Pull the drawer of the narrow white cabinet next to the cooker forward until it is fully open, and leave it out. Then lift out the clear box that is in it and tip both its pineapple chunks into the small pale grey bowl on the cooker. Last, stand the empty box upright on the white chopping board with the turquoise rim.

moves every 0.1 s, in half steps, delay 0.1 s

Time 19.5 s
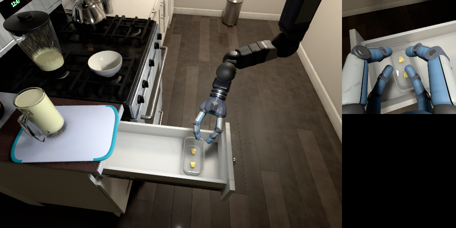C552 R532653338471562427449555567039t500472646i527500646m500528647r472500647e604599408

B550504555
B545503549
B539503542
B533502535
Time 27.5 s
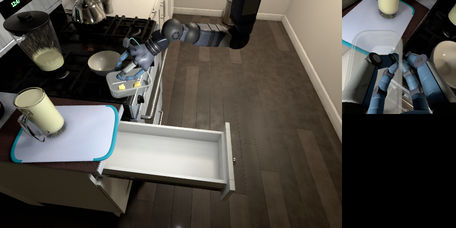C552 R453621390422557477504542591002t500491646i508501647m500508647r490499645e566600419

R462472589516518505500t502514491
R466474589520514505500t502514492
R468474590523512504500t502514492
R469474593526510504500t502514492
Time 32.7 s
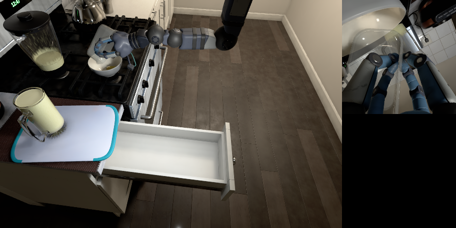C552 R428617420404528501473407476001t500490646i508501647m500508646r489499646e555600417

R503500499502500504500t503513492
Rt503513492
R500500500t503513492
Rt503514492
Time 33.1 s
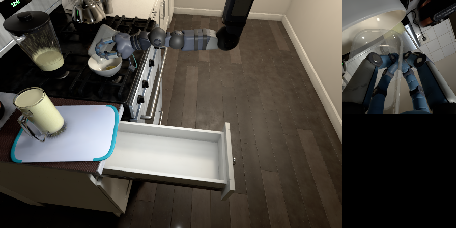C552 R429617419403526502475407475002t500490646i508501647m500508646r489499646e556600417

Rt503514492
R496498502496502495500t503513492
R490494506491504492500t503513492
R482488510484508488500t503513492
R479484516478512482500t503514492
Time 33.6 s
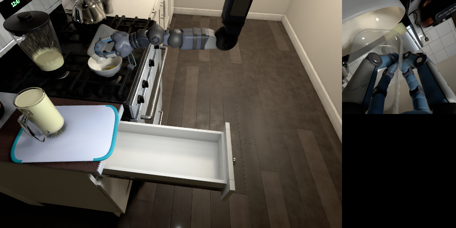C552 R427617420405530502470407480002t500490646i508501647m500508646r489499646e555600417

R479478520468516479500t503514492
R482474522464520479500t503514492
R487470518459522483500t503513492
R493468512456524488500t503513492
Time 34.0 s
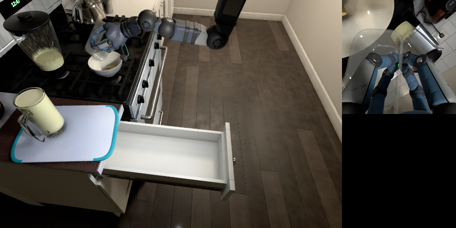C552 R423611425411546505455412513002t500490646i508501647m500508646r489499646e544599418

R496468507453526493500t503513492
R497470501453526498500t503514492
R495472488451526501500t503514492
R495478474449522500500t503513492
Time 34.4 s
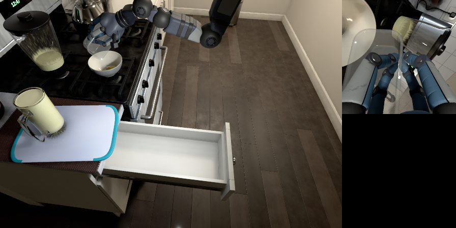C552 R422605425413550505460425552002t500490646i508501647m500508646r489499646e539598418

R492486451449518500500t503513492
R488492433447514499500t503513492
R491498413446510496500t503514492
R493500405447508495500t503514492
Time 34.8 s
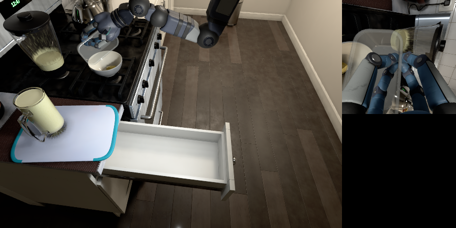C552 R420603411414551494467453582002t500490646i508501647m500508646r489499646e536597417

R497502398448508493500t503513492
R501500401448508490500t503513492m503471479
R505502401449508488500t503513492
R508502400448508486500t503514492i478498485
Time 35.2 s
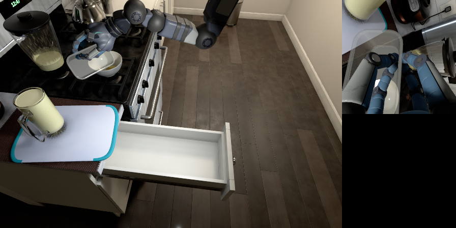C552 R420603391416552482470485594002t500490646i508501647m500508646r489499646e533597414

R510502399449508484500t503514493
R509504401451508481500t503514493
R510504399452508479500t503514492
R509504401456508476500t503514492
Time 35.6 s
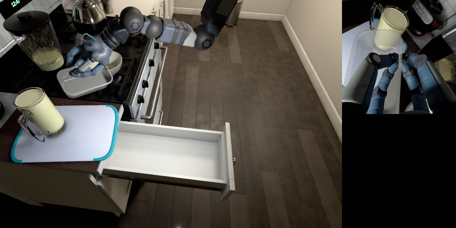C552 R422604366422552466479529593002t500490647i508501647m500508646r490499646e530595409

R511504411460508477500t503514492
R507504425467506481500t503513492
R505504447478504487500t503513492
R503500467487502490500t503514492
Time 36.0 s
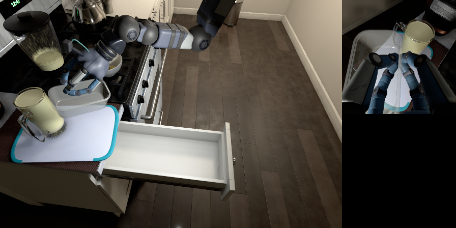C552 R424605349428554456489553584002t500490646i508501647m500508646r490500646e526593404

R504500486494500494500t503514492
R499500497497500498500t503514492
Rt503513492
R500500500t503513492
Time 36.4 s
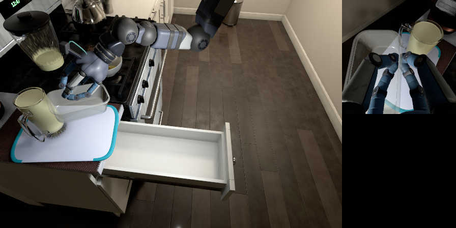C552 R425605347429554455491556582002t500490646i508501647m500508646r490500646e525593404

R500502500t503514492
R497510498499500497500t503514492
R490522494499502495500t503514492m502471478
R481542489499504490500t503514492
R475560483500504484500t503514492
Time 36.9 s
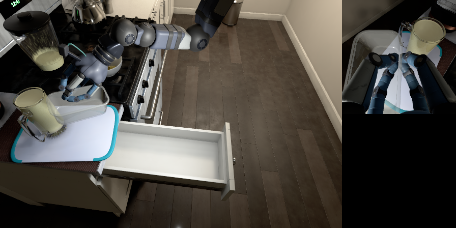C552 R423609346430556455493557582002t500490646i508501647m500508646r490500646e523592403

R472576484498506480500t503514492
R474586485498506480500t503514492
R481588489498506483500t503514492
R486582492499504486500t503514492
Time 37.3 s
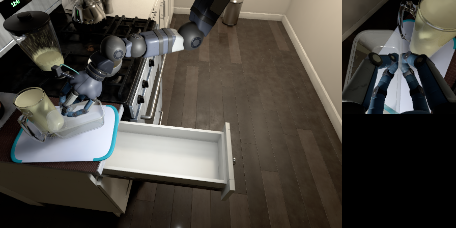C552 R417627342437565457505558581002t500490646i508501647m500508646r490500646e516587399

R494570494500504488500t503514492
R497554498500502493500t503514492r511509493
R500540500t503514492
R501528503t503514492
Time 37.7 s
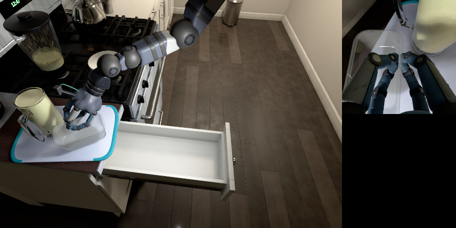C552 R416640341441569458510558581002t500490646i508501647m500508646r490500646e512584397

R500518500t503514492r511509494
R500512500t503514492
R500506500t503514492
R500504500t503514492i478499485
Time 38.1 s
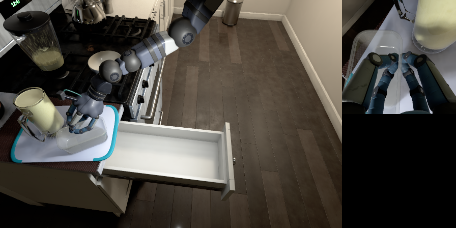C552 R416645342441569458510558581002t500490646i508501647m500508646r489500646e511583397

R500502500t503514492
Rt503514492
Rt503514492
Rt503514492
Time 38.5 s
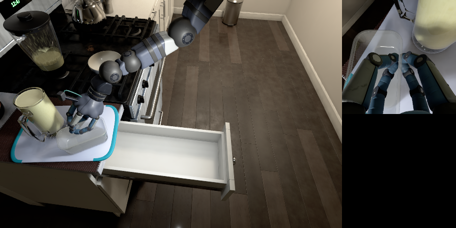C552 R416645342441569458510558581002t500490646i508501647m500508646r490499645e510583397

Rt503514492
Rt503514492
Rt501507496i488499493m501484490r506503497
Rt500501500i499500500m500499500r501500500
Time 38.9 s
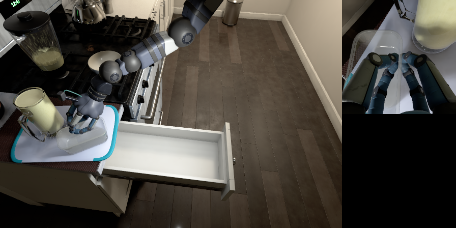C552 R416645342441569458510558581002t500490646i508501647m500508646r490499645e511583397

Rt500499500i501500500m500501500r499500500
hold
R500502500500502500500t500499499i500500499m500500499r499501499
Ri500500499m500501499r498501500
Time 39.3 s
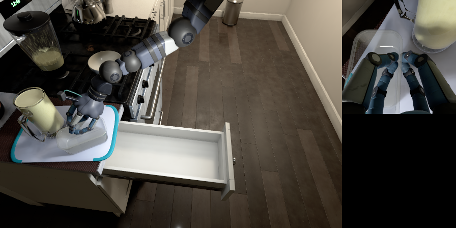C552 R416645342441569458510558581006t500488647i511501648m501510647r488498646e511583397

Rt500495499i504500499m500504499r494501500
Rt500491500i509500500m499509500r489502501
Rt500488500i510499500m499511501r488501501
Rt500493501m499509501r493501501
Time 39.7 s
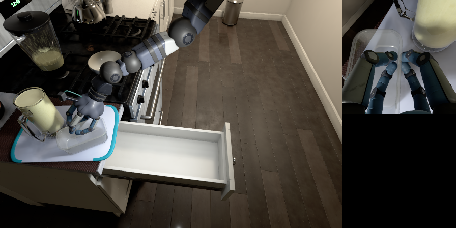C552 R416645342441569459511558581013t500484646i514501646m501513646r484499646e511583397

Rt500498500
Rm500502500r501500500
R500496500t500498500i504500500m500504500r498500500
R502490501
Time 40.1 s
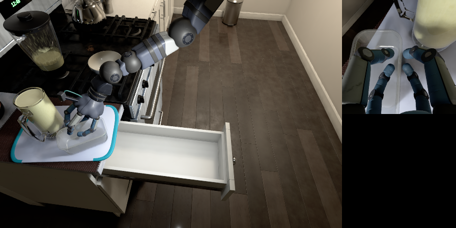C552 R416645342441569459511558581028t500477646i522500647m500522647r477500646e511584397

R507480504
R510468506
R516458509
R521448515499498502500
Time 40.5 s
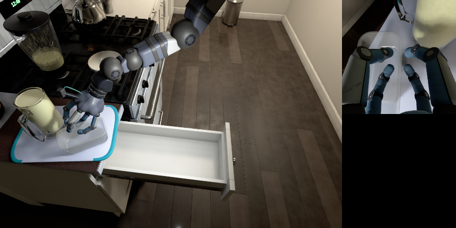C552 R418641342441569459511558581034t500475647i525500647m500525647r475500646e513586398

R530442520500498507500t500497500i503500500m500503500r497500500
R541440522500498512500t500493500i507500500m500507500r493500500
R554438523499498513500t500490500i510500500m500510500r490500500
R558434527500498516500t500489500i512500500m500512500r488500500
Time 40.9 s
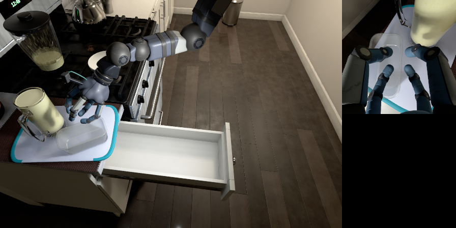C552 R424628346438566458507558581039t500472647i527500647m500527647r473500646e523591403

R559436526500498516500t500489500i512500500m500512500r488500500
R553444524501498514500t500489500i512500500m500512500r488500500
R542456520500498512500
R528470512
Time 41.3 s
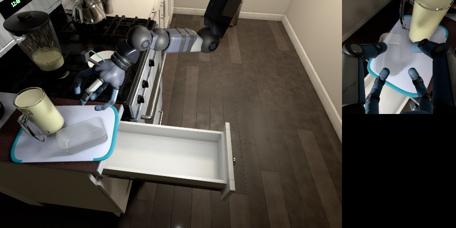C552 R438613353431558457499559581069t500457647i542500647m500542647r458500647e538598409

R515484506500500504500
hold
hold
hold
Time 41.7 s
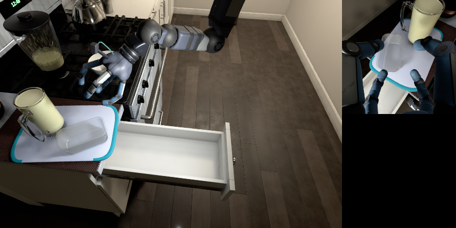C552 R441610354429556457497559581075t500454647i545500647m500545647r455500647e541598410

R500500500
hold
hold
hold
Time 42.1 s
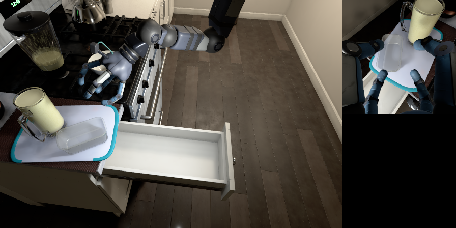C552 R441610354429556457497559581075t500454647i545500647m500545647r455500647e540598410

hold
hold
hold
hold
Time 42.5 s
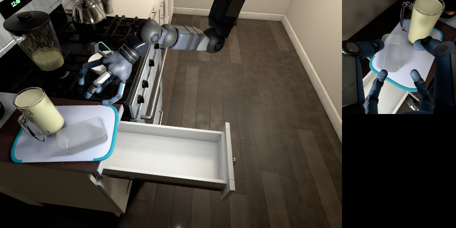C552 R441610354429556457497559581075t500454647i545500647m500545647r455500647e541598410

done
